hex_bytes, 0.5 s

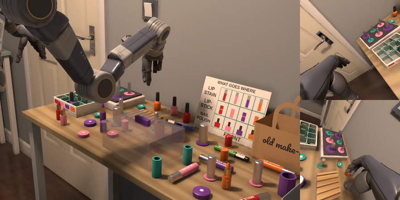R -2 383 1313, -1 100 1, -11 -1 99, 22, tips 14 28 124, 24 65 125, 6 65 126, -10 40 66, -21 39 60. L -493 347 1492, 0 100 0, -70 0 -72, 96, tips 15 12 123, 21 -106 124, 4 -106 125, -13 -107 122, -28 -104 102. Base. Camera 539, 1 33 94, 100 -2 0

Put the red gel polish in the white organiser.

21D65E8518117E89ADC4F8008008008008008008008008008008008008008008008048007FF800800800000800800800800800800800800800800800800800800800800800800
